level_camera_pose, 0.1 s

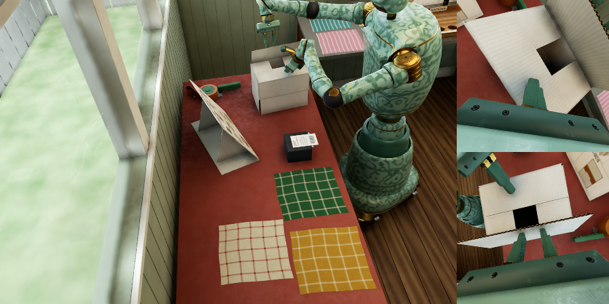R 102 1074 1853, 7 91 -41, -98 -1 -19, 30. L 171 1139 1723, -38 80 46, 55 -21 81, 0. Base. Camera 1353, -8 70 71, 99 11 0
R526768713507591459402499481030 L543785681462580546555479581000 B500500500

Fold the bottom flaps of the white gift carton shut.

R526769712508591459402499481030 L543786681463581546555479581000
